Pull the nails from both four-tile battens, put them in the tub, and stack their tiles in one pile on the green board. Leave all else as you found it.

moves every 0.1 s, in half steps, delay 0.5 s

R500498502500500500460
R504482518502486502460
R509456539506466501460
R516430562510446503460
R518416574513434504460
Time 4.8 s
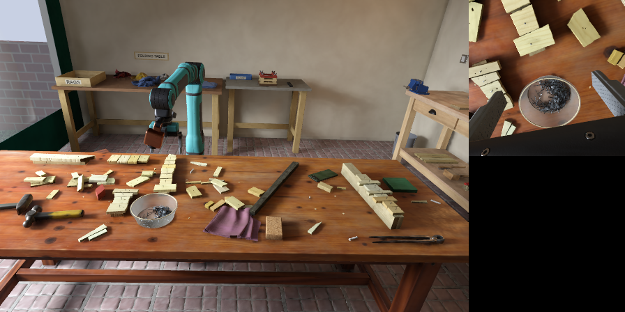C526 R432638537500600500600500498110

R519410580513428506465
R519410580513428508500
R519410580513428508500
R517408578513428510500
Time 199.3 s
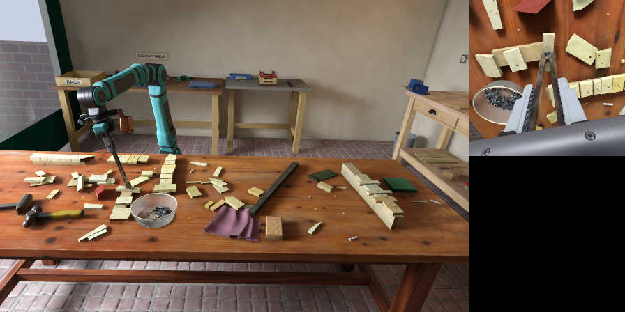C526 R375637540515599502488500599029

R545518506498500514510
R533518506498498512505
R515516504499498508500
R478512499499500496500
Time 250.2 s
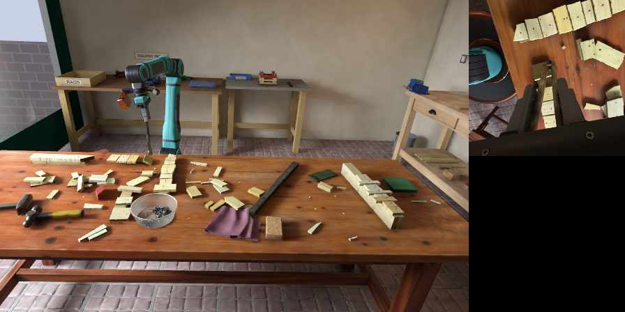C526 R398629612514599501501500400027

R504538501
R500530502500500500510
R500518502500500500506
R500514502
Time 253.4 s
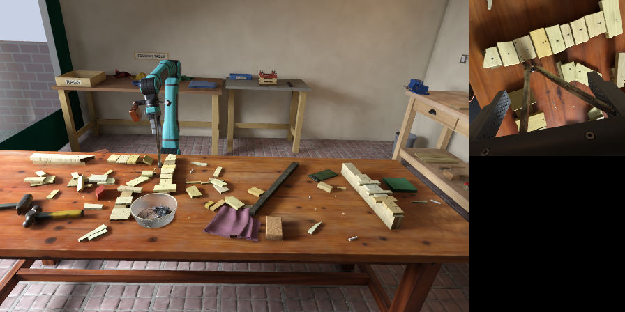C526 R406643608514596475501475403100

hold
hold
R502502502500494500500
R509502505504470499500
R515504510508442501500
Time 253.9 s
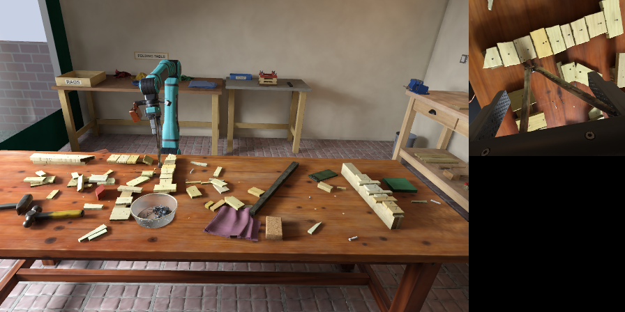C526 R406643608514596475501475403110

R517504518514418502500
R515506524519406506500
R510506527521406509500
R506506527522414511500
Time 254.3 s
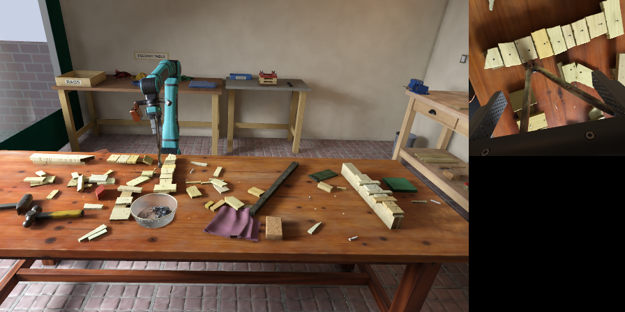C526 R407643609514596475501475403110

R501504522515438510500
R500502514509462505460
R499502508504484501460
R501502504502494500460
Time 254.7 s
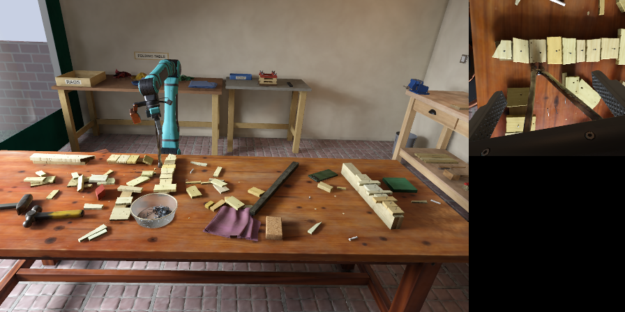C526 R409644611520597487535481408110

hold
R500500502500500500460
R500500502500500500460
R500500502500500500474
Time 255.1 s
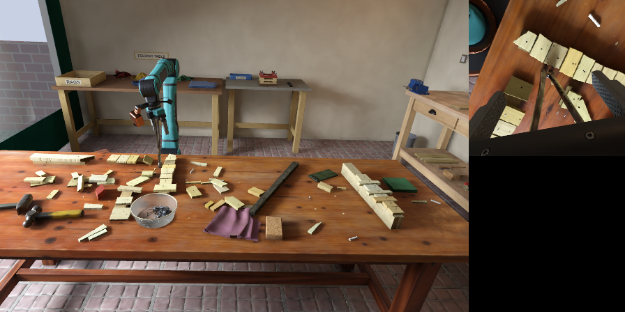C526 R409645614516599503568491427110

hold
R500500502498504500500
R498498498500524500500
R496496497500550500500
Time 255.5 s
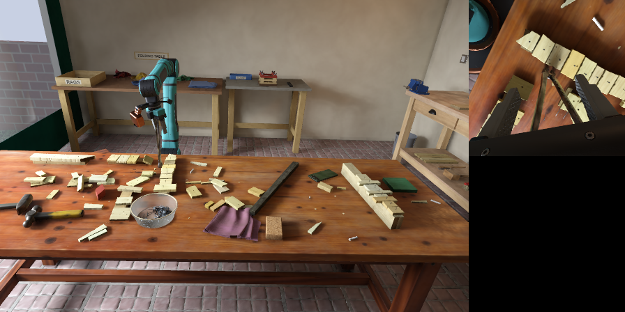C526 R409645614516599505570492429062

R493496495500574498500
R494496497498590498500
R492496501496598499500
R492496503496596499500
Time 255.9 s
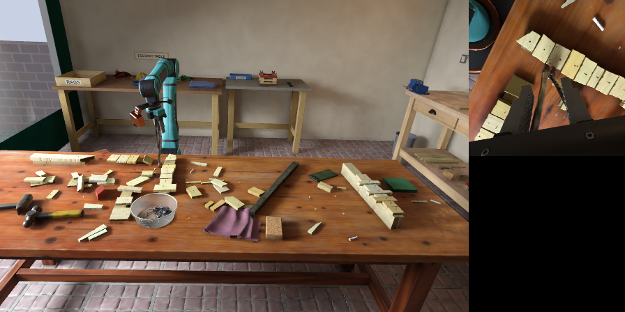C526 R409645614516599505570492429036

R495498507496572499500
R497498510498542500488
hold
hold
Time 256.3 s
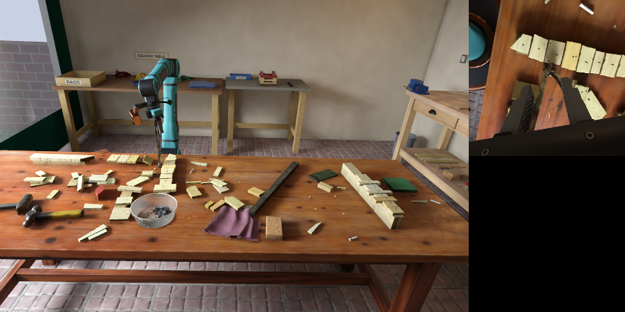C526 R409644613517599500544492411036

hold
R501498504500500500476
hold
hold
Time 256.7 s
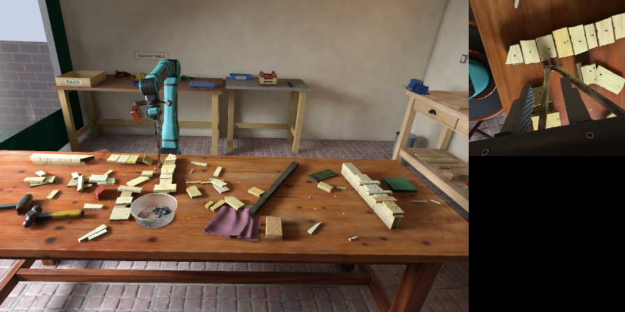C526 R408644614515598491503490401026

hold
hold
hold
R498454502
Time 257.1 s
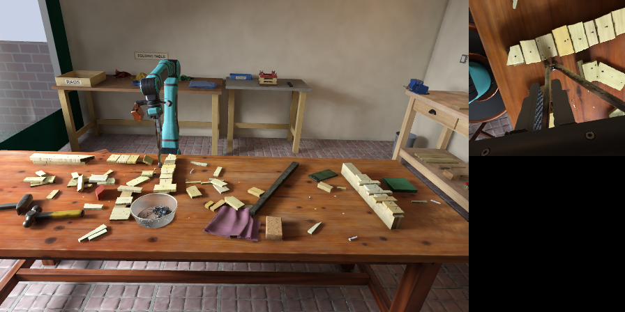C526 R408644615515598490501490400007

R492414503
R475390507
R452398515498498498500
R427420524
R405442531
R384462536498498500500
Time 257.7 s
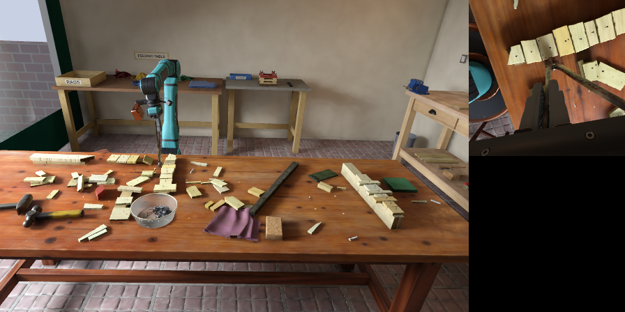C526 R407640615515598491501491400007

R370476540
R368486540500496502500
R374488539
R391484533
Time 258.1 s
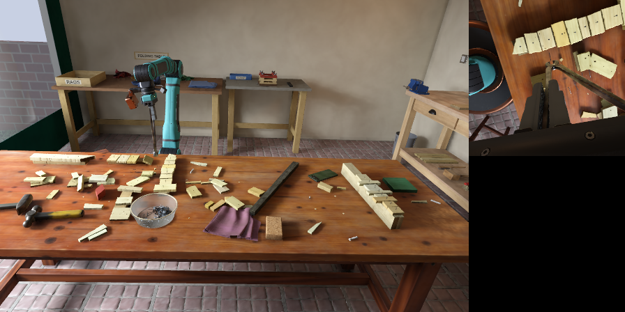C526 R400627617516598491501491400007

R409482528
R434482521
R455486514
R475490509
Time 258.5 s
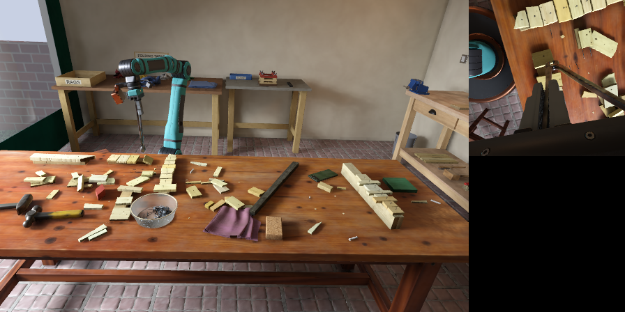C526 R381624622516598491503490400007

hold
hold
R498496502498500500500
hold
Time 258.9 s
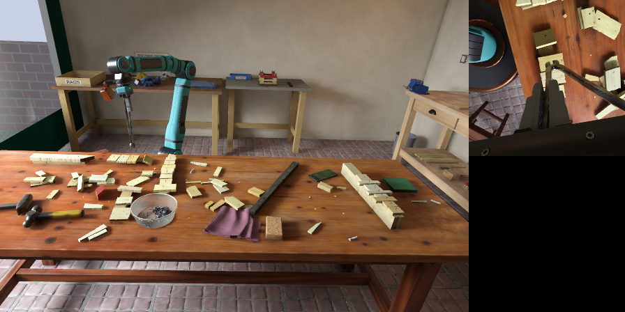C526 R367621626516598491503491400007

hold
R496520503
R494544503498500502500
R495564505
R499570504
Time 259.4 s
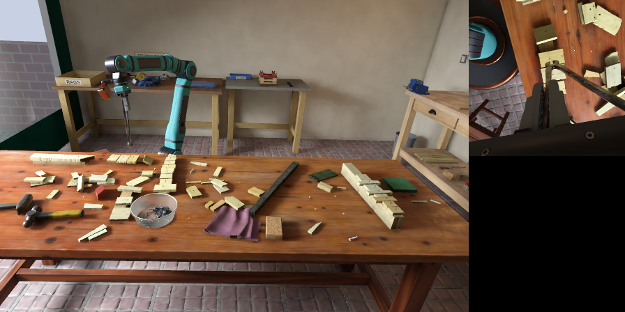C526 R365621627515598491503491400007

R504558503
R508544503
R514528502
R519516504
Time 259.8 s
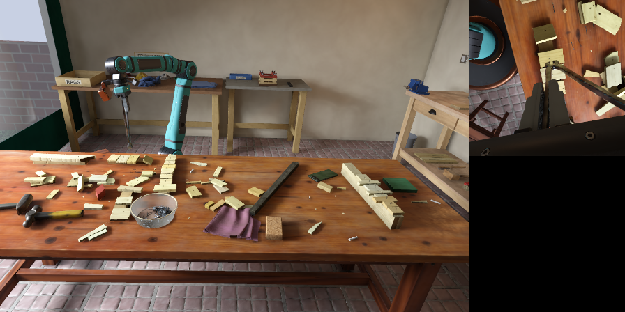C526 R365623627515598491503490401007

R521508503
R516502502
R510498503
R506498501
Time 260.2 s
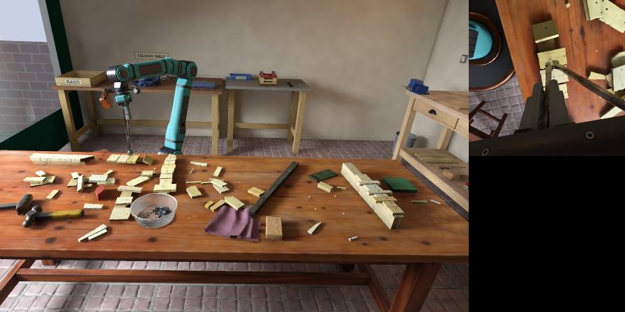C526 R365634627515598491503490401007

R502504502
R500510502
hold
R500508502500500500517
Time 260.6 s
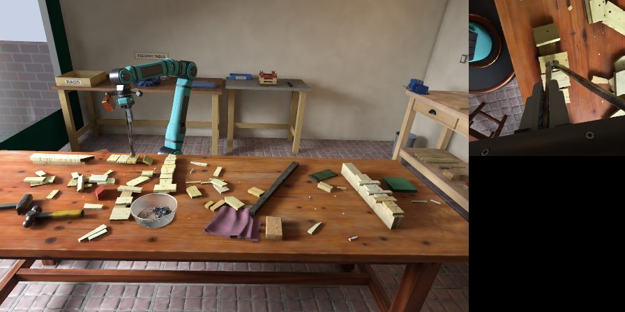C526 R368636627514599491503490401007

hold
hold
hold
R500502500
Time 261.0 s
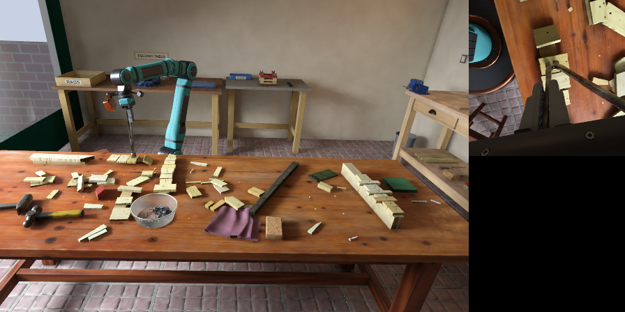C526 R368637627514598491503490401007

R504494501
R508484501
R518476502
R527472502
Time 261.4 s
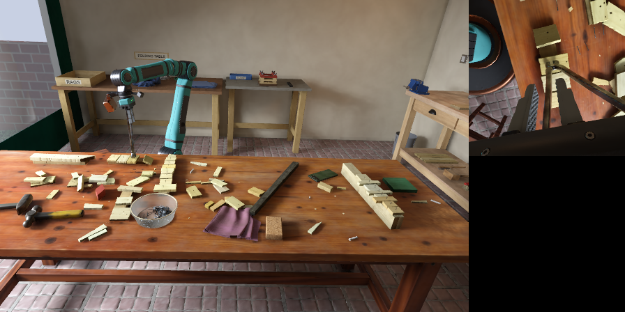C526 R368638627514598490503490401024

R535478503
R536484501
R527490490505500505500
R511492478510502511516
R496494468514504516500
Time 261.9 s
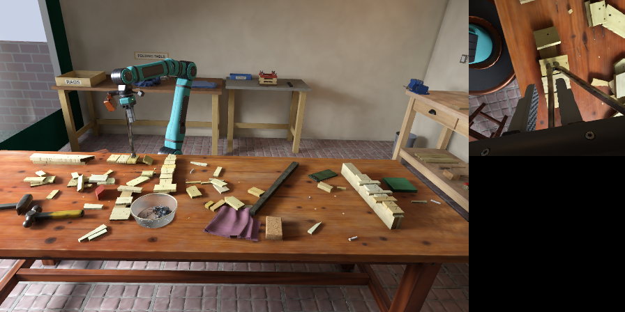C526 R370636627514599491503490401024

R487496465515504518540
R488496473512504515540
R492496485507502507540
R497498494503502504524
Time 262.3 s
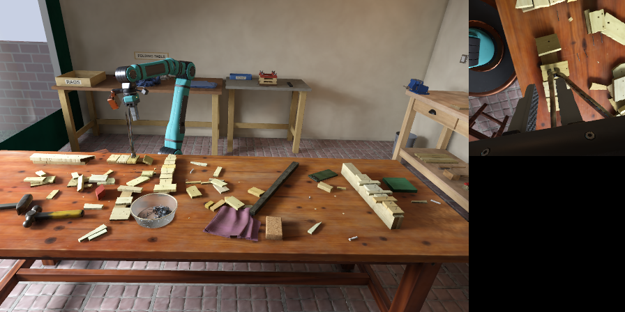C526 R375633626512599492503492400036

R498498500
hold
R496498503
R482502502
